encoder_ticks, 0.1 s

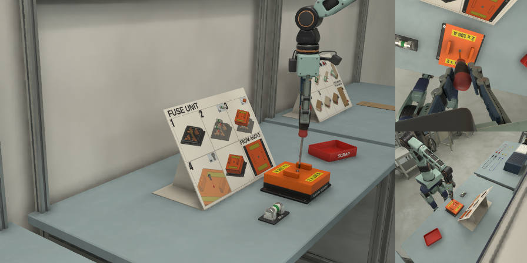R joints 46 21 46 112 -20 56 -21, 448 -68 240, -2 -3 -100, 51 -86 2, 32. Torso joints 443. Base. Camera -148 1289 610, 56 -78 -29, -81 -59 2
2577,2282,2569,3324,1818,2682,1804,32,443,0,0,2048

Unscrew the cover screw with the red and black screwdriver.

2537,2278,2517,3315,1851,2685,2096,0,443,0,0,2048
